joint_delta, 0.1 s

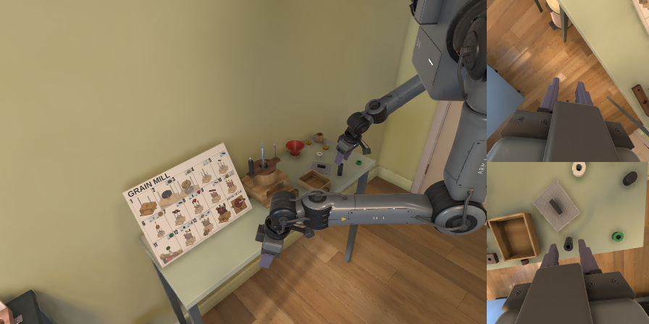R joints -36 31 -12 104 -4 -54 70, 218 -346 89, 21 -15 -97, -59 -81 0, 41. L joints -8 -1 3 97 3 -74 -3, 435 270 167, 26 2 -97, 6 -100 0, 34. Torso joints 705. Base. Camera 300 790 908, 25 -77 -59, -96 -25 -9

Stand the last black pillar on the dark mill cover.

R519492483459515523489500
